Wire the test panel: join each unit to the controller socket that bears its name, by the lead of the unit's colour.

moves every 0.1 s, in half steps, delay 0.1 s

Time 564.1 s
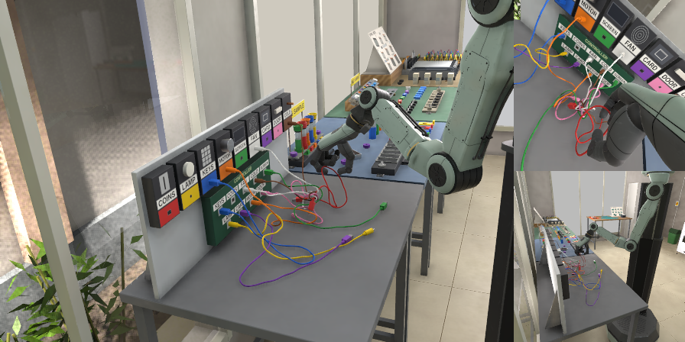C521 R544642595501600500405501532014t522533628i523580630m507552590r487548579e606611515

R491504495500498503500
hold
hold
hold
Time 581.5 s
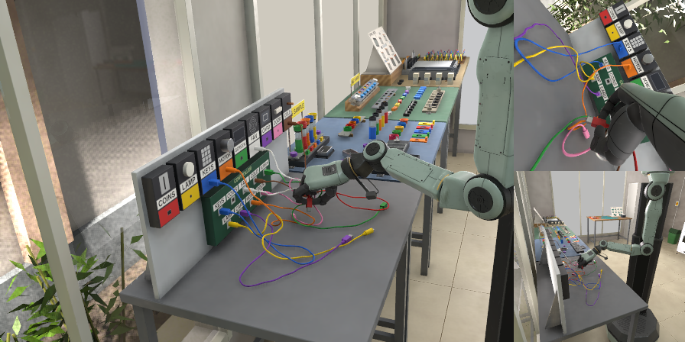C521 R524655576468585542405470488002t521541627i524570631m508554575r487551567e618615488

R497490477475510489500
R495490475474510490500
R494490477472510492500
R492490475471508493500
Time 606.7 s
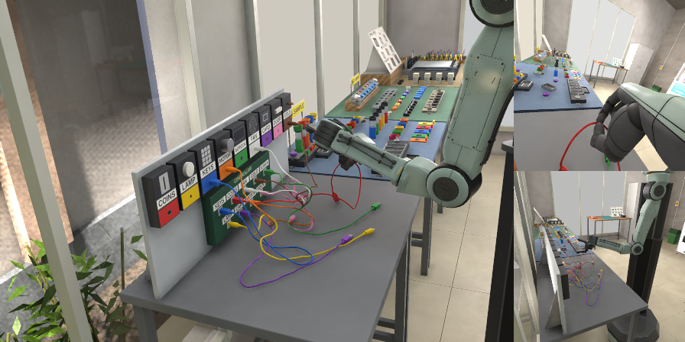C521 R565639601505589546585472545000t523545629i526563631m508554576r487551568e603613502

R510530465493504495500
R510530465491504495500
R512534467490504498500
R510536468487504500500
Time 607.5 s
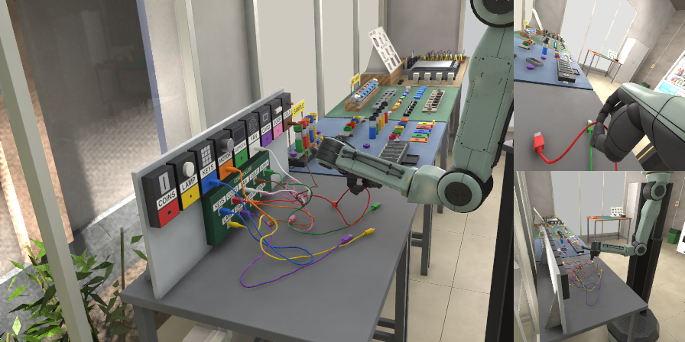C521 R569655586509595531587478544000t523545629i526563631m508554576r487551568e608614498

R508538475479504509500
R508536478476502509500
R506534482476500509500
R506528485479502509500
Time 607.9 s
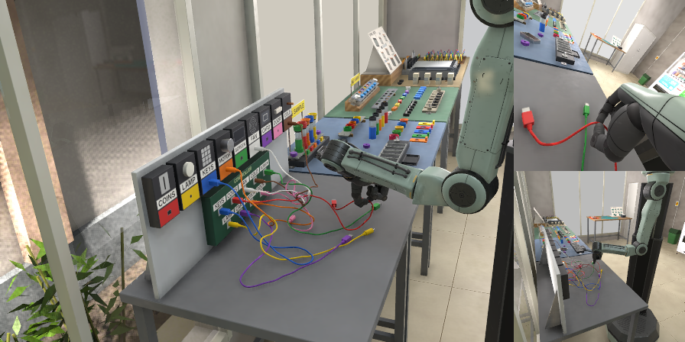C521 R571662580503599517589489545000t523545629i526563631m508554576r487551568e609614497

R504520489485502507500
R503512495491500505500
hold
hold
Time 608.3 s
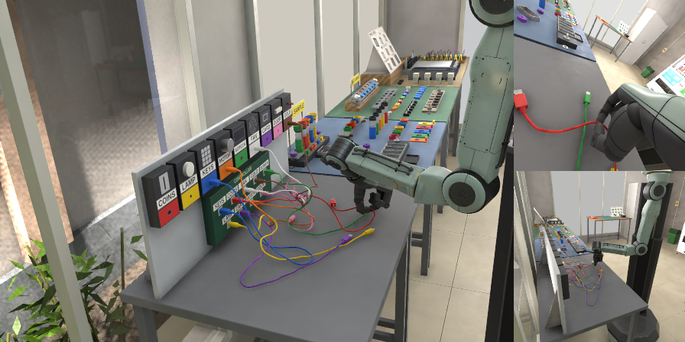C521 R572667577498600505589500545000t523545629i526563631m508554576r487551568e610614497

R499500498
hold
hold
hold
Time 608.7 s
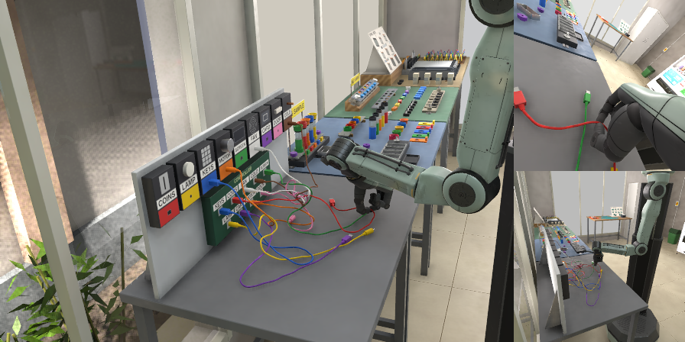C521 R572667577498600505589500545000t523545629i526563631m508554576r487551568e610614497

Rt500507497i501494496
Rt499500498i499503498m500499504r500499504
Rt499489501i497514499m500498509r500497509
Rt499484502i497519500m500500508r500499508
Rt500486502i498516501m500500505r500499507
Rt500493499i499507500m500500506r500499504
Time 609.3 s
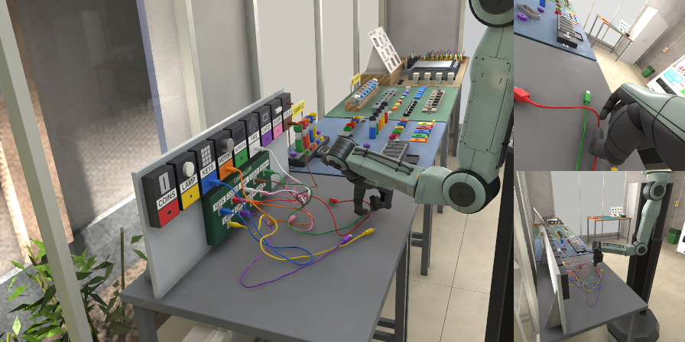C521 R572668577498600505589500545013t522533630i523579630m508553584r487549576e610614497

Rt500498499i500502500
hold
hold
hold
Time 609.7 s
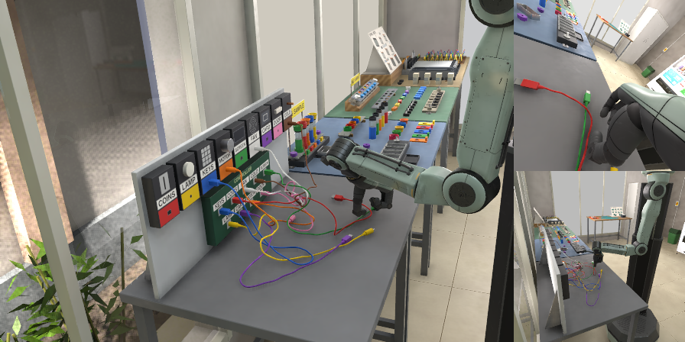C521 R572667577498600505589500545019t522530629i523583630m508552590r487548579e610614497

hold
hold
hold
R500498500
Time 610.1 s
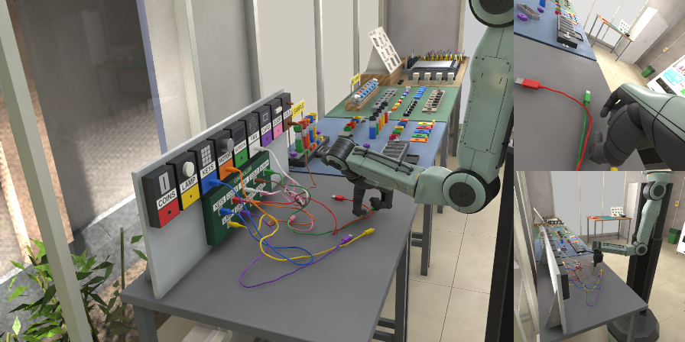C521 R572667577498600505589500545019t522530629i523583630m508552590r487548579e610614497

R500496500501500502500
R498496501504500502500
R498494504505502503500
R495486509506504508500
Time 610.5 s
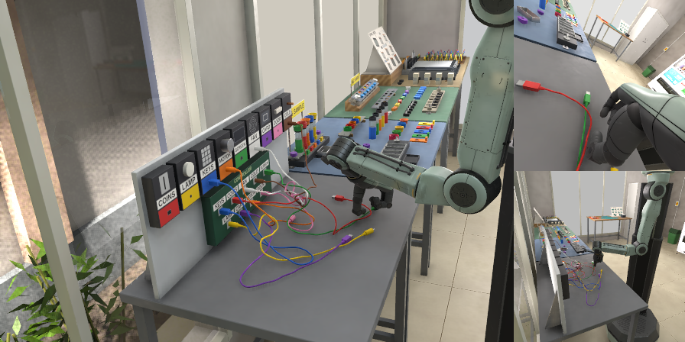C521 R571666578496600507590500544019t522530629i523583630m508552590r487548579e610614497

R491482515507506512500
R490480516510508512500
R490482516509506511500
R493488511506504508500
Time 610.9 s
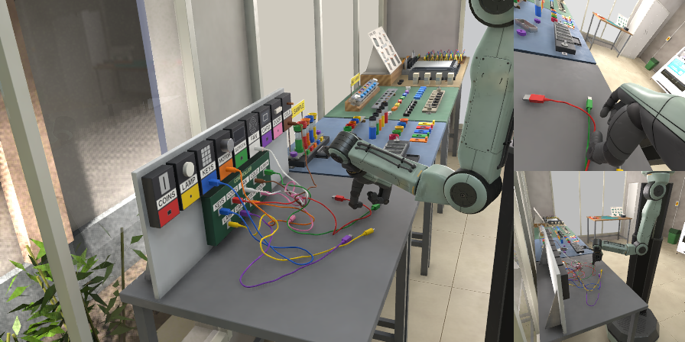C521 R569663581489598514591505541019t522530629i523583630m508552590r487548579e610614497

R496492508504504505500
hold
hold
hold
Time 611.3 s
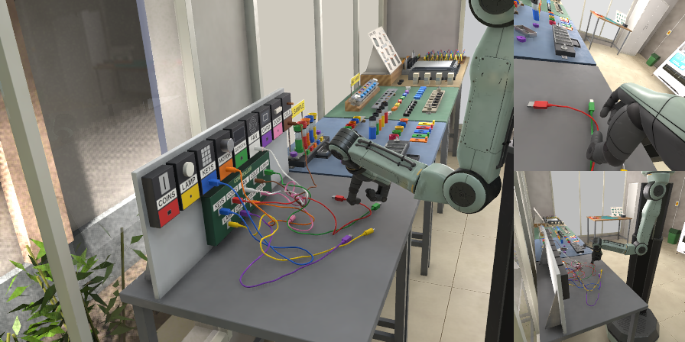C521 R568661582486598516592507539019t522530629i523583630m508552590r487548579e610614497

R495500509504494502500t500501500i500499500
R491502523508488501500t500505500i500496500
R486504545513480503500t500502499i500498499m500500499
R478506565517472504500t500500499i500499500m499500500
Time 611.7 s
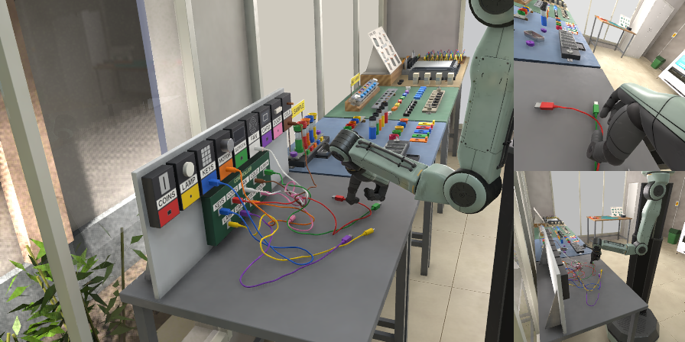C521 R567662586484597519589506545015t522532629i523581630m508552590r487548579e610614497

R474506576519466508500t500501500
R472506580522462511500t500501500i500497500m500500499
R474506576522464511500t500500501i500499500m501500500
R476506569519468510500t501500500
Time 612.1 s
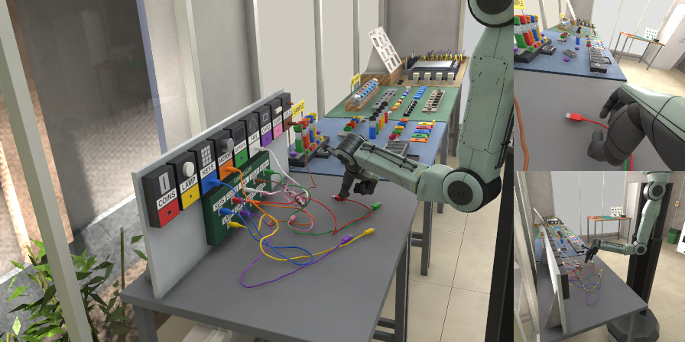C521 R559663605471592527572502570014t522533629i523579630m508552589r487548579e610614499

R482504551515476509500t500503499i500497499m500500499r500500499
R488502533511484507500t500501500i500499500m500500501r500500501
R496500517t500501500i500499500m499500500r500501500
R499498506i500501501m500500501r500500501
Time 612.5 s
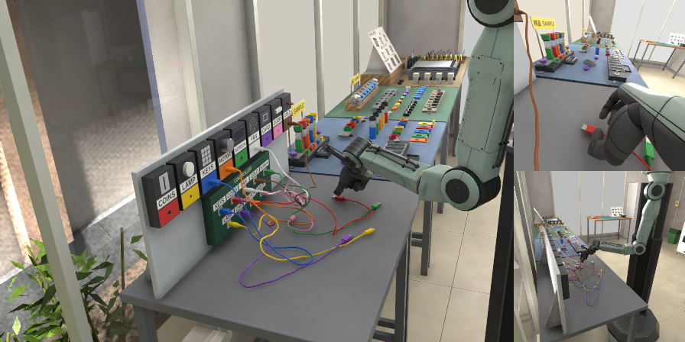C521 R556664614464589529562500578012t522534628i523578630m508552589r487548579e610614500

R500498500
hold
R500502500
R497508503500502500500
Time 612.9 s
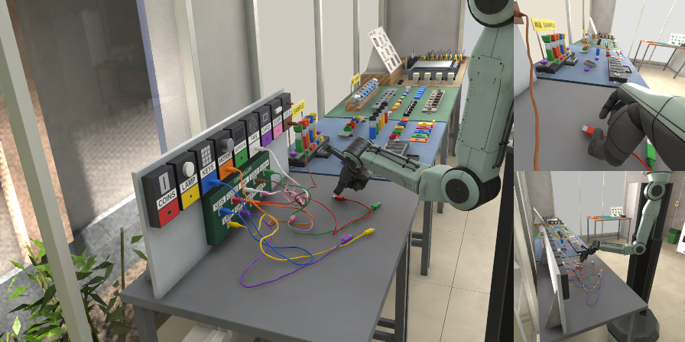C521 R556664614463588530562500578011t523535628i523579631m508552590r487548580e610614500

R495518504500504500500
R493530504500504500500
R493536504500504500500
R495534504500504500500
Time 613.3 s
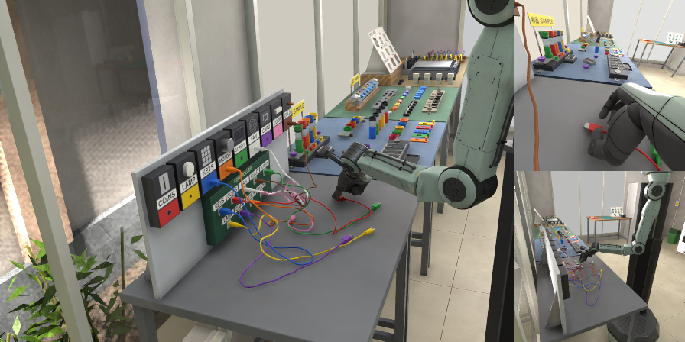C521 R555669615464588530564500577012t523535628i523579631m508552590r487548580e609614501

R498528501
R500516500
R502508499
hold
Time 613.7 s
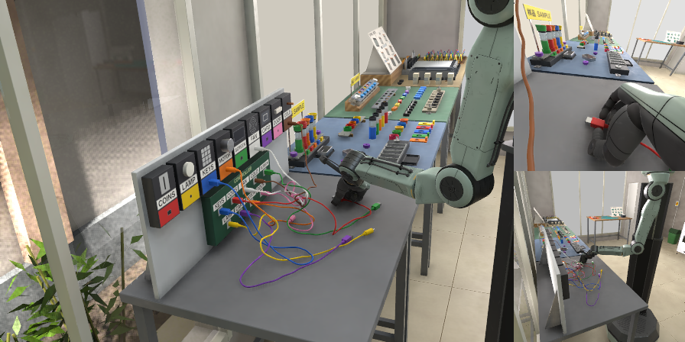C521 R555674615464588531565500576011t523535628i523579631m508552590r487548580e608614503

hold
Rt499503500i500497500
Rt499505500i500495500
hold
Ri501495500
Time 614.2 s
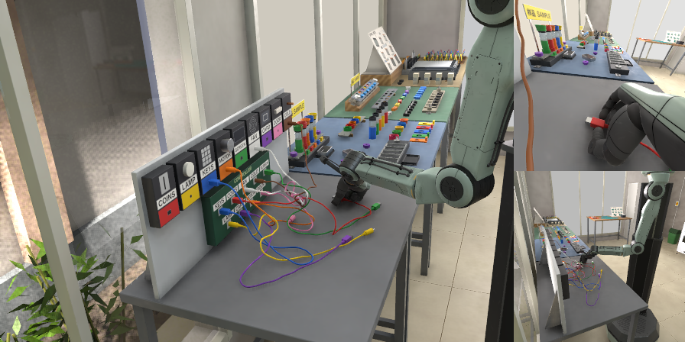C521 R555674615464588531565500576008t523537628i524576630m508552590r487548580e608614503

Ri501495500
Ri501495500
Rt500501499i500497498m500500499r500500499
Rt501509496i502490495m500500497r500500497
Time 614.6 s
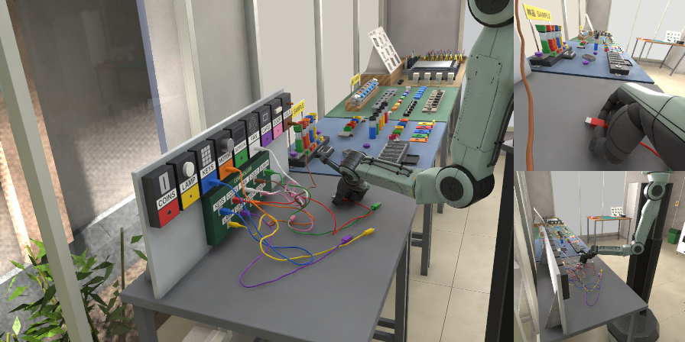C521 R555674615464588531565500576003t523539628i525571631m508552590r487548580e608614503

Rt502516493i503484491m500500496r500500496
Rt501517493i503483491m500500496r500500496
Rt502517492m500500496r500500496
Rm500500496r500500497
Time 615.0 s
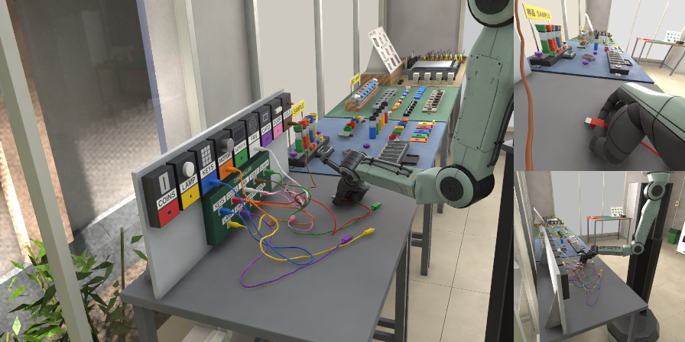C521 R555674615464588531565500576002t523540628i525570631m508552585r487548576e608614503

Ri502483490m500500496r500500497
Rt501517492m500500496r500501497
hold
Rm500500497r500501497
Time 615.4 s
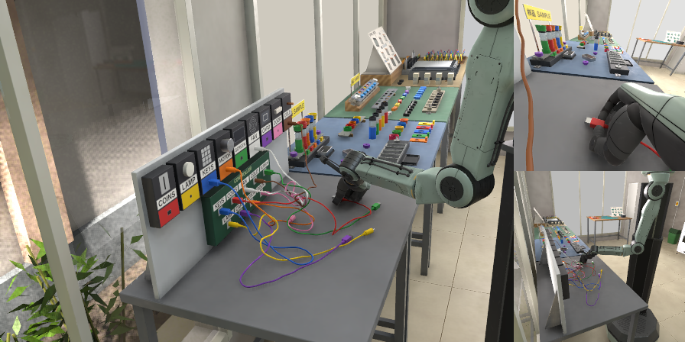C521 R555674615464588531565500576002t523540628i524570631m508552580r487549572e608614503

R500500500
R500494500m500501498r500501498
R499482498t502516492i504484490m500501498r500502498
R500468497t501511495i502488493m500501498
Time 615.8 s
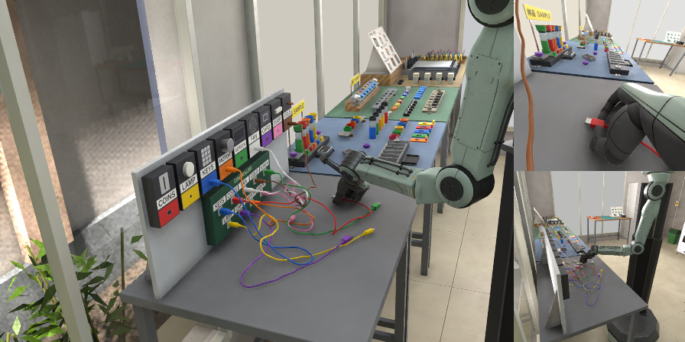C521 R555673615465588531565500576002t522540628i524570631m508553577r487550568e608614502

R502454493t501507497i502491495m500501498
R504444486m500501499
R506438482t501508497
R505436481500498500500t501510496i502489494m500500501
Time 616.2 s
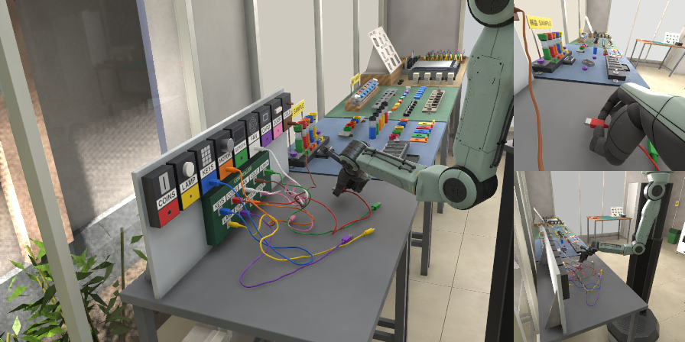C521 R555662613465588531565500576003t522540628i524570631m508554575r487552567e610614499

R504434476t501512494i502487492
R501430470500498500500t502514493i503486491
R497428461498496501500t502516492i504484490
R491424451498494501500t502517491i504482489
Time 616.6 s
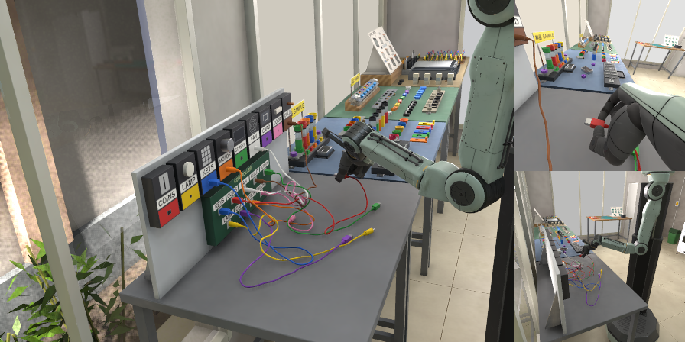C521 R556647607464588531564500577003t522540628i524570631m508554576r487552567e612615496

R489422442500494500500
R487422441500494500500
R487422441500494500500
R486422439499494498500
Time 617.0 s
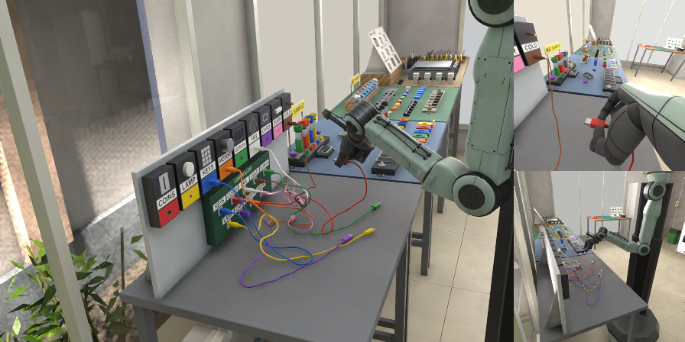C521 R554631596462588530561500579003t522540628i524570631m508554576r487552567e614615493

R482426437498494501500
R477434434500492503500
R470446429503490503500
R462456422502490506500
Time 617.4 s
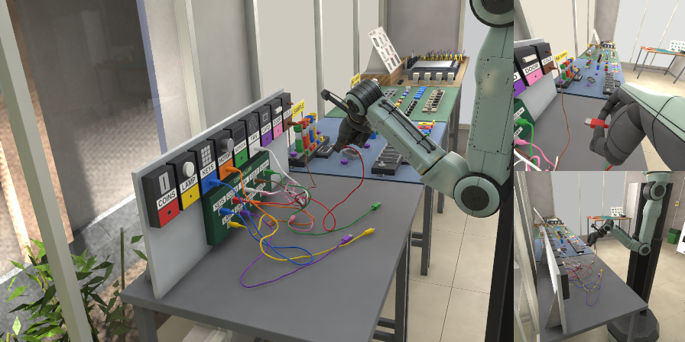C521 R549613579460587528557499582003t522540628i524570631m508554576r487552567e614615492

R455464418502490506500
R453470417502488506500
R450478417504488507500
R449484415502488509500
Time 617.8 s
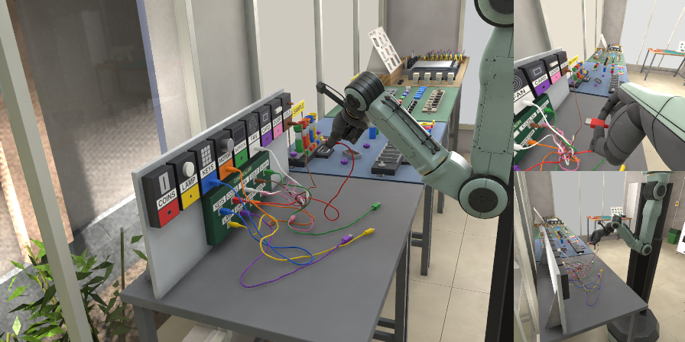C521 R541606563455585528551499586003t522540628i524570631m508554576r487552567e615615492

R446490415502488509500
R441496416502488509500
R437502420502490506500
R434506423501492504500
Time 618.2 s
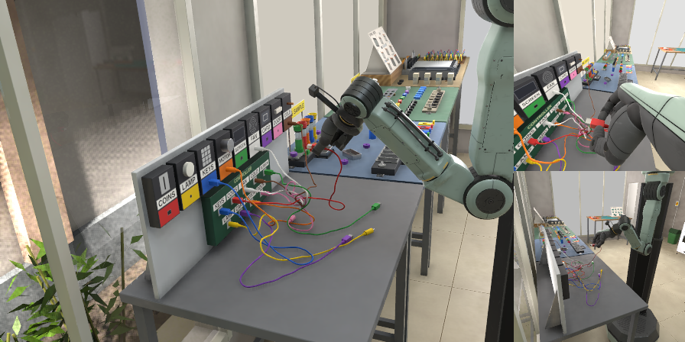C521 R529603545448581526544499590003t522540628i524570631m508554576r487552567e614615491

R432510424499492506500
R432512424499492506500
R432512424501492504500
R431512425501492504500
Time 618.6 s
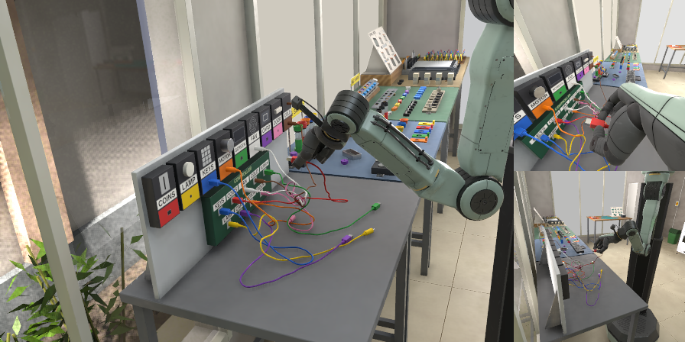C521 R513605526443579524539499592003t522540628i524570631m508554576r487552567e604614489

R430514428500494503500
R428516432498494501500
R422518437497496497500
R419522445496498493500
